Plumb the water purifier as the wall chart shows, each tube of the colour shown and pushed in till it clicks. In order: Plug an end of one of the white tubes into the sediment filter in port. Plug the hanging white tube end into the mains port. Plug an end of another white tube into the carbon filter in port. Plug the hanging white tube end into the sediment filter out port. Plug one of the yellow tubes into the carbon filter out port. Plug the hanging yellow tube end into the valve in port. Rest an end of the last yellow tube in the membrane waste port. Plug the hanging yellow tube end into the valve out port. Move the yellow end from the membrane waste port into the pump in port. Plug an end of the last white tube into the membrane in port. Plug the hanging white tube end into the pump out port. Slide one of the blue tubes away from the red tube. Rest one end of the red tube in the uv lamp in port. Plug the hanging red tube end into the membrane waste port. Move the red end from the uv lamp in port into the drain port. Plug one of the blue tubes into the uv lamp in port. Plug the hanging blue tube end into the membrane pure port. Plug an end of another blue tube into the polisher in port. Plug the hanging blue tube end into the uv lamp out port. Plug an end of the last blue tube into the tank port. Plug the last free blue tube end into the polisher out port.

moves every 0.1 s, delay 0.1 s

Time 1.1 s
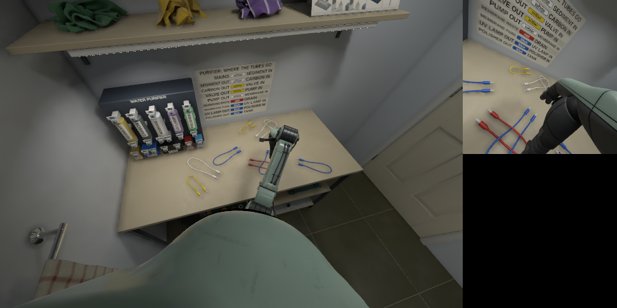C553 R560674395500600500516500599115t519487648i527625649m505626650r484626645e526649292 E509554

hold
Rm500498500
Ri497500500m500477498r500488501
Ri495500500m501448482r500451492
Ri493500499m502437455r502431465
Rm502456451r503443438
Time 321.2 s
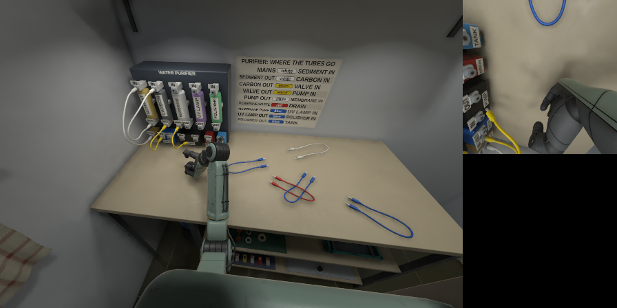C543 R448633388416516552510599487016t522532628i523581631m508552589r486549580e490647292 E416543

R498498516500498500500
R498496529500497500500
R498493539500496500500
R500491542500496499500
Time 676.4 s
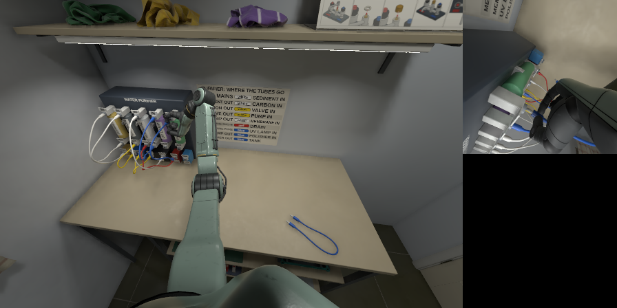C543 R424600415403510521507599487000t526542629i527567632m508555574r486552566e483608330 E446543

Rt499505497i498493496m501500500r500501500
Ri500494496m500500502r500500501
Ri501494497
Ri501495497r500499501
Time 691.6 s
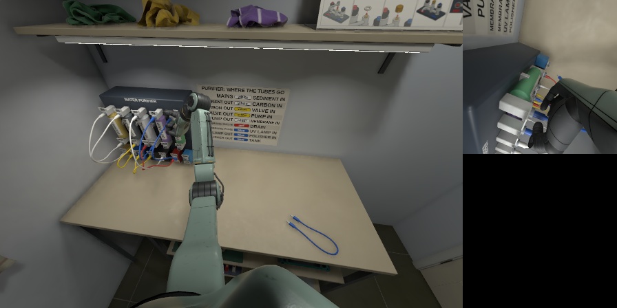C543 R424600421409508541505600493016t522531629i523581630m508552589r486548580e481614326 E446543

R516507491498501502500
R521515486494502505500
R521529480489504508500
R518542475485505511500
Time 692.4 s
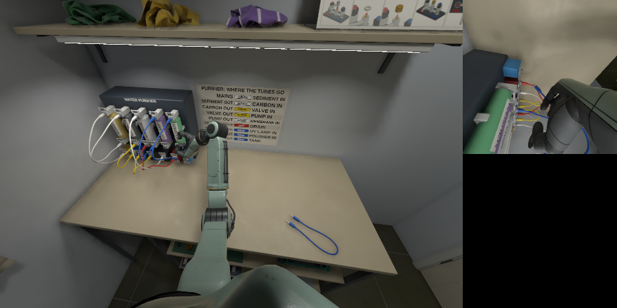C543 R436623405413501550482592465016t522531629i523581630m508552589r486548580e491636310 E446543

R498550471482507513500
R497547471483507512500
R497535477486505509500
R498522485491503506500
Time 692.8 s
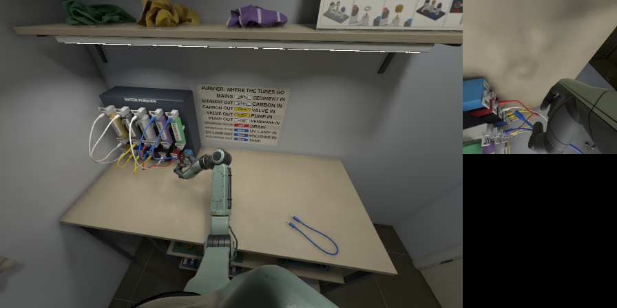C543 R436645393420500559459573445016t522531629i523581630m508552589r486548580e492650293 E446543

R499511493495501503500
hold
R500500500
hold
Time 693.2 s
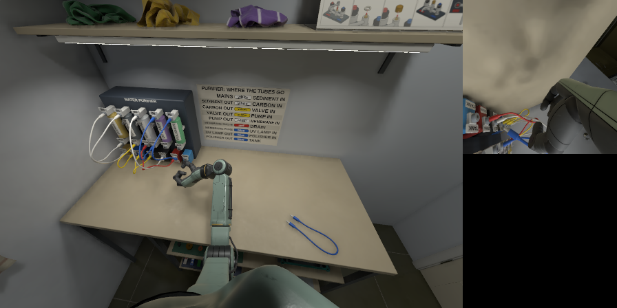C543 R435652389421500562453565440016t522531629i523581630m508552589r486548580e492653288 E446543

hold
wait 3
R500498506501497497500
R499495513503493493500
R498490520503489489500
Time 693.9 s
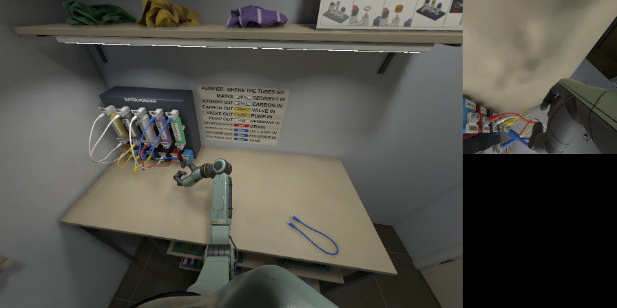C543 R435651390420501560456566440016t522531629i523581630m508552589r486548580e492652290 E446543

R497485524502487485500
R496483521501488485500
R496484515500491487500
R497489508500495492500
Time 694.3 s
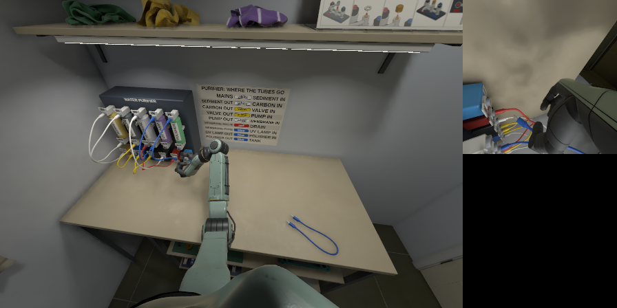C543 R434646398412516545481575437016t522531629i523581630m508552589r486548580e490638308 E446543

R499495503
hold
hold
hold
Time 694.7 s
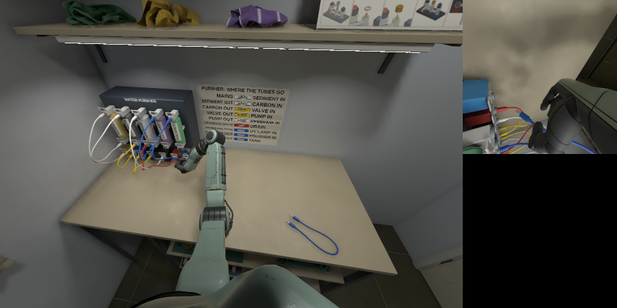C543 R433644400411522541489576436016t522531629i523581630m508552589r486548580e489633313 E446543

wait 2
R497504503500501501500
R494508506501502503500
R490513510502503506500
R487516513502503507500
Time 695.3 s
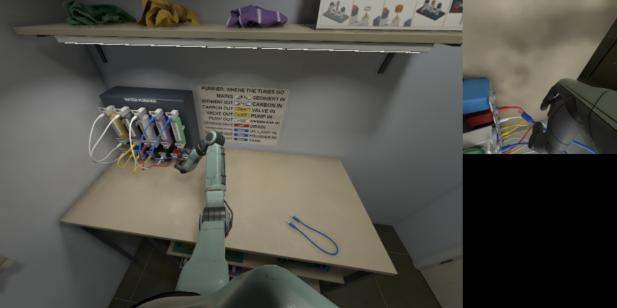C543 R432645402412520542486576436016t522531629i523581630m508552589r486548580e488634312 E446543

R485512511502503505500
R485506508502502503500
R488502504
R492499502
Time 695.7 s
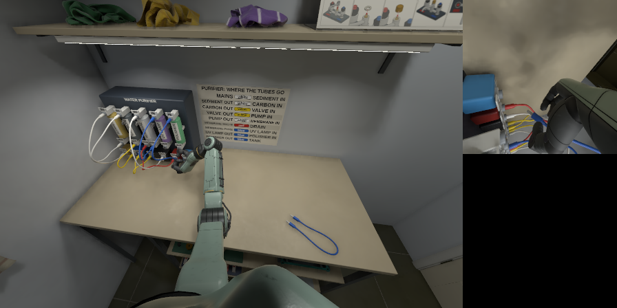C543 R425650407412511546478576439016t522531629i523581630m508552589r486548580e486634312 E446543

R496499501
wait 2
Rt500501500i500499500
Rt500504500i500496501
hold
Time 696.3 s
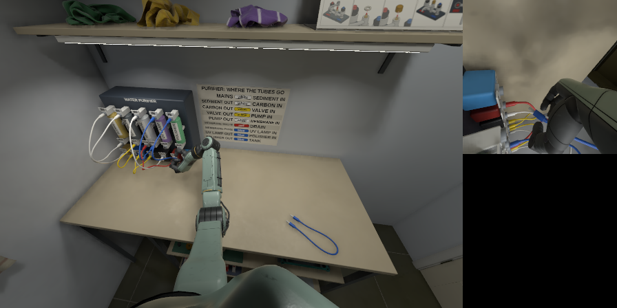C543 R423650407412511546478576440016t522532629i523581630m508552589r486548580e486633313 E446543

Rt500504500i500495500
Ri501494500
Ri501495500
Rt500502500i501495500
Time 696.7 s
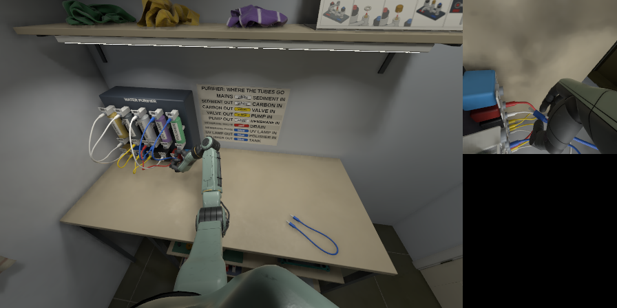C543 R423650407412511546478576440008t522536629i524575631m508552589r486548580e486633313 E446543

Rt500502500i500495500
Rt500503500i500495500
Rt500498500i500497500
Rt501509495i502491494m500500499r500500498
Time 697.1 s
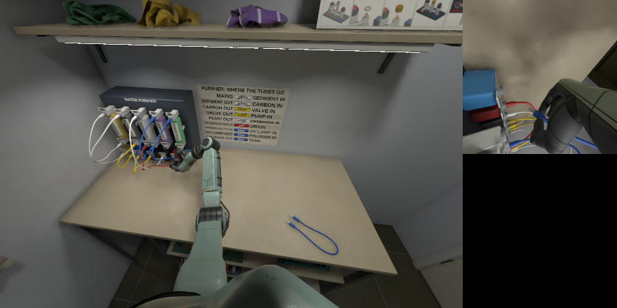C543 R423650407412511546478576440004t522538629i524570631m508552589r486548580e486633313 E446543

Rt503520489i504482488m500500496r500500496
Rt504528483i506477482
Rt504525485i505478484m500500496r500500496
Rt504526486i505476484m500500496r500500497
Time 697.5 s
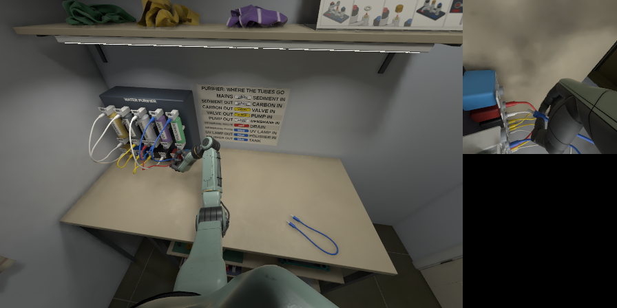C543 R423650407412511546478576440000t522541627i525567629m508552586r486548576e486633313 E446543

Rm500500496r500500497
Rt505525486m500500496r500501497
Ri505476483m500500496r500501497
hold
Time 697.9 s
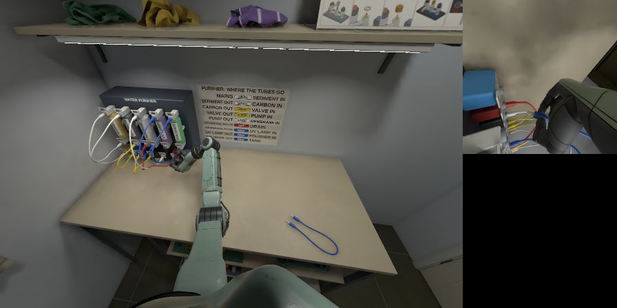C543 R423650407412511546478576439000t520542627i525566630m508552581r486549572e486633313 E446543

Rt507525485m500501497r500501497
hold
hold
R495500501503499498500m500501499r500502499
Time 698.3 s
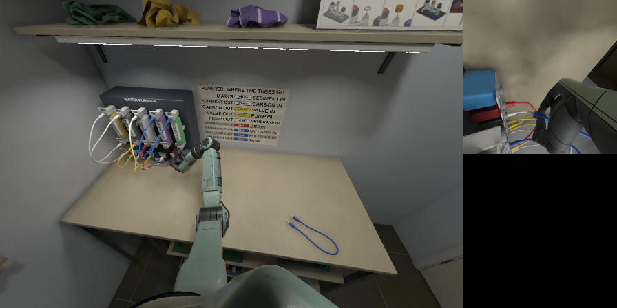C543 R423650407412511546478576439000t520542627i525566630m508553577r486550569e486633313 E446543

R489499502508498495500
R479498504515497492500
R472498505521495489500
R468498505524494488500
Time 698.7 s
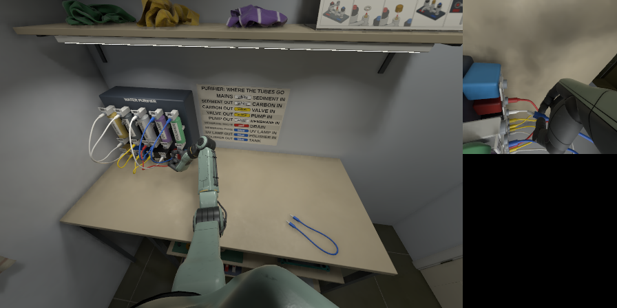C543 R418650408411512545485585449000t520542627i525566630m508554576r486552568e482634312 E446543

R468497506525495487500
R472498508522496488500
R478497510517496491500
R487498510511498495500
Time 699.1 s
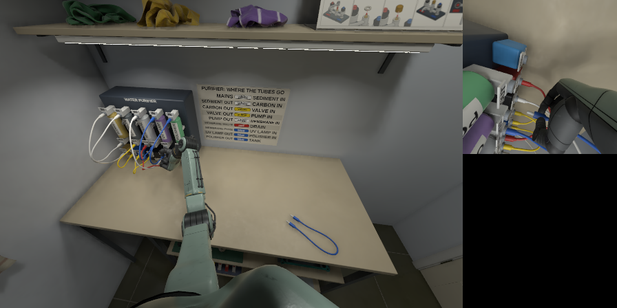C543 R405649411410513541506598481000t520542627i525566630m508554576r486552568e473635310 E446543

R495499508505500497500
R499500504502500499500
Rt507526485
hold
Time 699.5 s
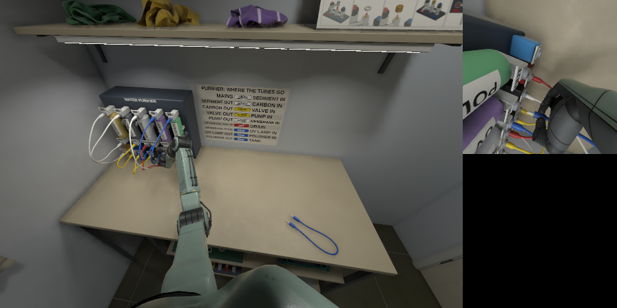C543 R401648415410514540511599492000t520542627i525566630m508554576r486552568e471633310 E446543

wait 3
R500500500
hold
hold
R501500506497502500500
R501500511495504500500
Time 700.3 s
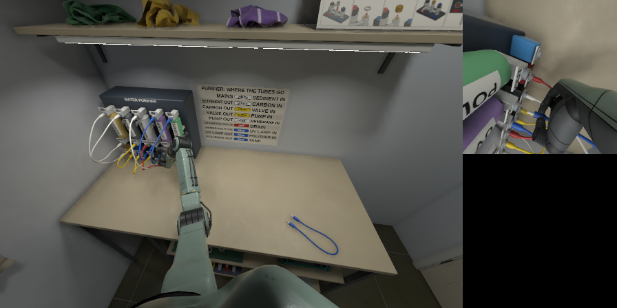C543 R401649415410514541511599491000t520542627i525567630m508554576r486552568e471633310 E446543

R502499512496503500500t508526485
R502500510497502500500
R501499508
R500500505
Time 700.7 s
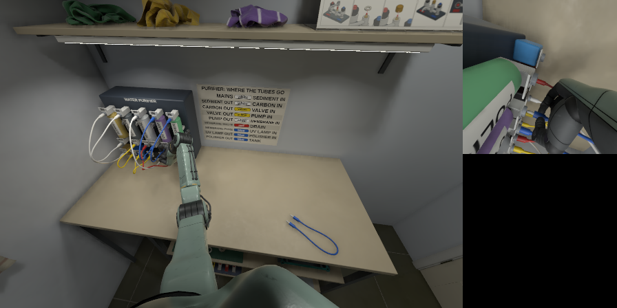C543 R402649420411516544510598485000t522542627i525567630m508554576r486552568e470628315 E446543

hold
hold
R500501501
hold
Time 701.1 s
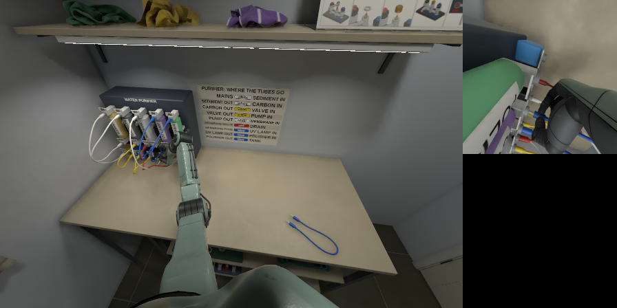C543 R402648421411516544510598485000t522542627i525566630m508554576r486552568e470627316 E446543

hold
hold
hold
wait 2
R501502501503500499500
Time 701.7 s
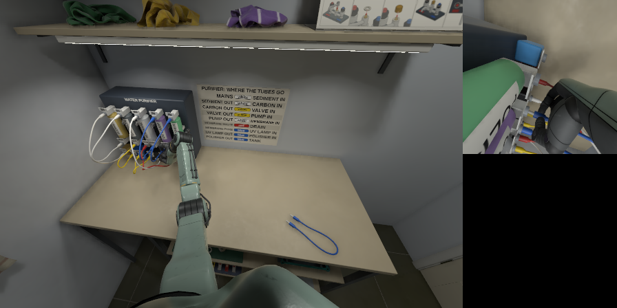C543 R402648421411516544510598485000t521542627i525566630m508554576r486552568e470627316 E446543

R501503500505501498500
R501502501504501499500
R501501504
R502500506
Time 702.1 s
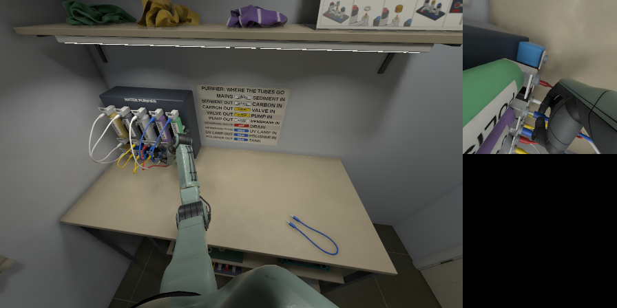C543 R403649422412515545512599491000t521542627i525567630m508554576r486552568e470629314 E446543

R503499507
R502498510
R501498514
R501498516
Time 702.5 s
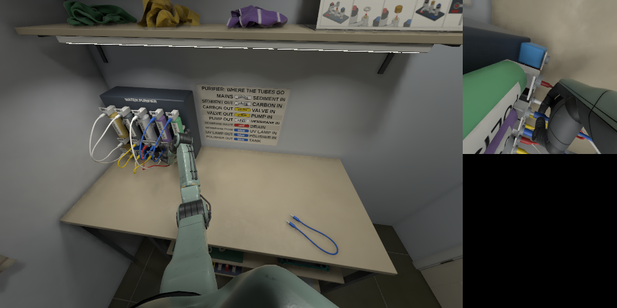C543 R403648423412515545512599490000t521542627i525567630m508554576r486552568e470627316 E446543

R503496518t506525486
R502493518
R501491516
R502491514
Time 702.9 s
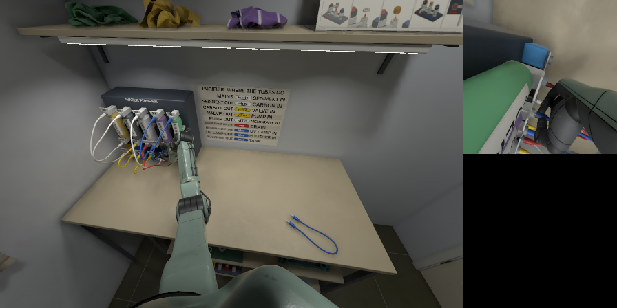C543 R403648426412516545512599489000t517543626i525567630m508554576r486552568e470624319 E446543

R501492511
R500492511
hold
hold
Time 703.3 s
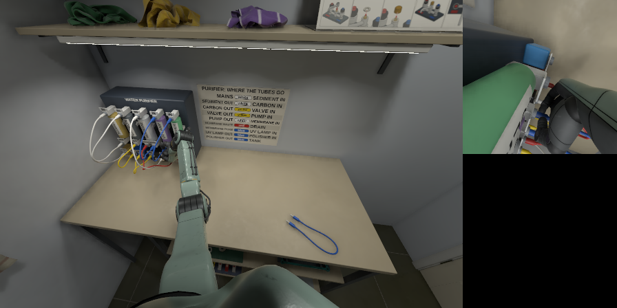C543 R403648427412516545512599489000t517544625i525568630m508554576r486552568e470624319 E446543

R500495507
R500497503
R500500500
R500502497
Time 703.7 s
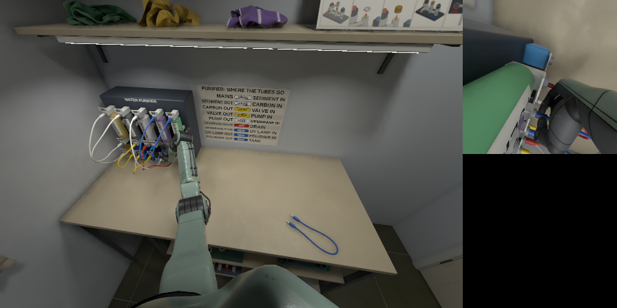C543 R403648426412515546511599489000t518543626i525568630m508554576r486552568e470625317 E446543

R499502497
hold
R498501497
hold
hold
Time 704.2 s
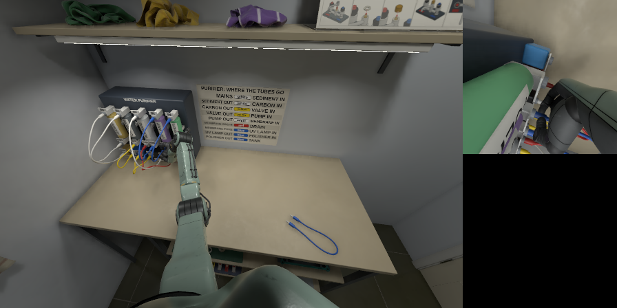C543 R403648424412515546512599490000t519543627i525567630m508554576r486552568e470626316 E446543

hold
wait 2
R499500499
hold
R499500499
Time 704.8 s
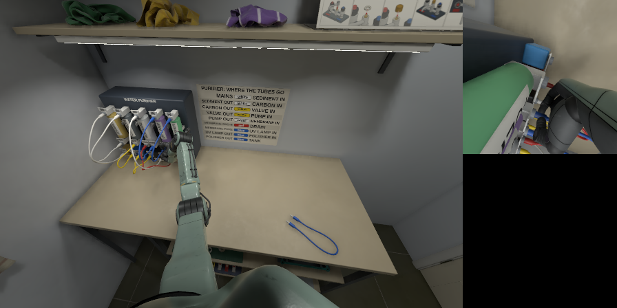C543 R403648425412515545512599490000t519543626i525567630m508554576r486552568e470626316 E446543

hold
R500500500
hold
Rt506524485
hold
R499500499t504518491i503481489
R499501498t502505498i501494497
R498501497t501500500i499500500
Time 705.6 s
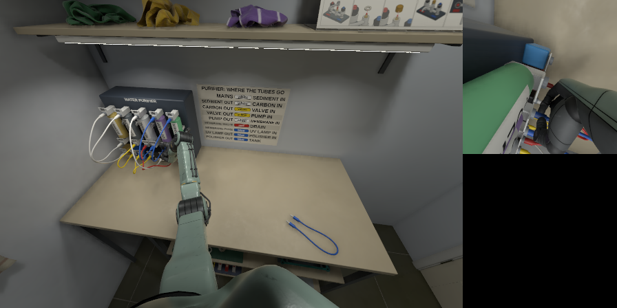C543 R403648425412515545512599490000t519542627i526568631m508554576r486552568e470625317 E446543

R498501498t500500499i499500500
Rt500500499i500500499
Ri500501499
Rt500498500i500503499
Rt501492502i499509499m500499504r500498504
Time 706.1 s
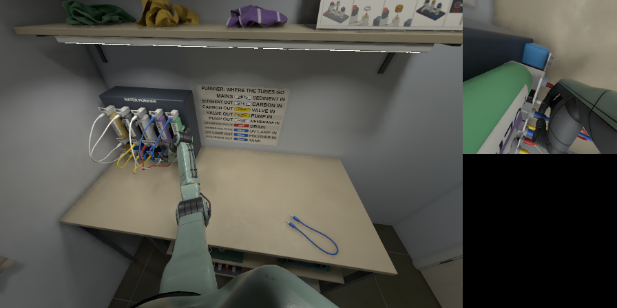C543 R403648424412515545512599490004t520540627i524570630m508554576r486552568e470626316 E446543

Rt502488503i499513500m500498508r500499506
Rt502486503i498512501m500498509r500499506
Rt501489502i498510501m500500507r500499506
Rt499492504i498509502m500500505r500498505
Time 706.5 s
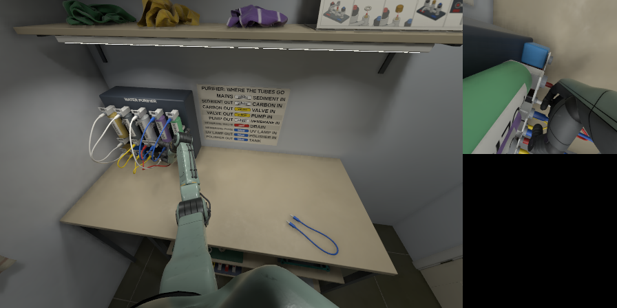C543 R403649424412515545512599490023t521525630i523584630m508552585r486550574e470626316 E446543

Rt497492510i498510508m500500504r500498504
Rt497492514i498510512r500499503
Rt499497508
Rt498500501i499502504
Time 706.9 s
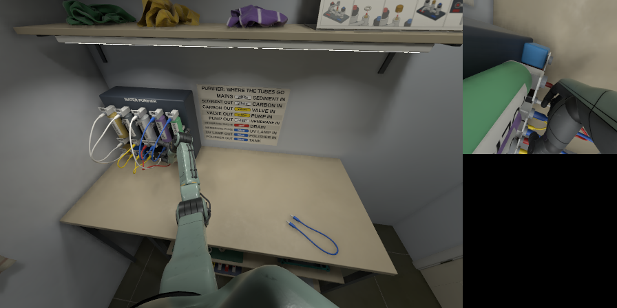C543 R403649424412515545512599490042t518514643i520598642m508552589r486548579e470626316 E446543

Rt498500499
Rt501499499
R501500499
R505499498
